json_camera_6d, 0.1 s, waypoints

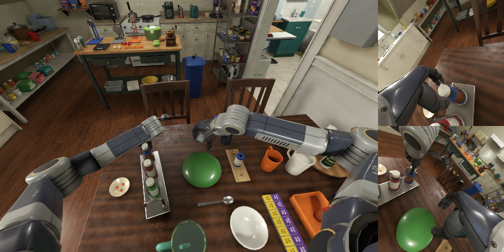R 56 67 623, 0 70 71, -56 -59 58, 56, tips 15 11 125, 24 82 126, 6 83 126, -10 40 66, -22 39 60. L -223 98 740, 0 70 71, 85 38 -37, 45, tips 15 -17 124, 24 -77 125, 5 -76 125, -10 -40 61, -22 -39 55. Base. Camera 778, 0 -70 -71
{"right": {"position": [0.056, 0.067, 0.623], "rotation": [-0.830, 0.397, -0.392, -0.558, -0.593, 0.581], "gripper": 0.056, "thumb": [0.015, 0.011, 0.125], "index": [0.024, 0.082, 0.126], "middle": [0.006, 0.083, 0.126], "ring": [-0.010, 0.040, 0.066], "little": [-0.022, 0.039, 0.060]}, "left": {"position": [-0.223, 0.098, 0.740], "rotation": [0.529, -0.602, 0.598, 0.849, 0.379, -0.369], "gripper": 0.045, "thumb": [0.015, -0.017, 0.124], "index": [0.024, -0.077, 0.125], "middle": [0.005, -0.076, 0.125], "ring": [-0.010, -0.040, 0.061], "little": [-0.022, -0.039, 0.055]}, "base": [0.000, 0.000, 0.000]}

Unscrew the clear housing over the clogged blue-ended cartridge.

{"right": {"position": [0.056, 0.067, 0.622], "rotation": [-0.830, 0.397, -0.391, -0.558, -0.592, 0.582], "gripper": 0.056, "thumb": [0.015, 0.011, 0.125], "index": [0.024, 0.082, 0.126], "middle": [0.006, 0.083, 0.126], "ring": [-0.010, 0.041, 0.066], "little": [-0.021, 0.039, 0.059]}, "left": {"position": [-0.222, 0.099, 0.740], "rotation": [0.992, -0.090, 0.089, 0.127, 0.706, -0.697], "gripper": 0.045, "thumb": [0.015, -0.017, 0.124], "index": [0.024, -0.077, 0.125], "middle": [0.006, -0.077, 0.125], "ring": [-0.010, -0.040, 0.065], "little": [-0.022, -0.039, 0.057]}, "base": [-0.001, 0.000, 0.000]}
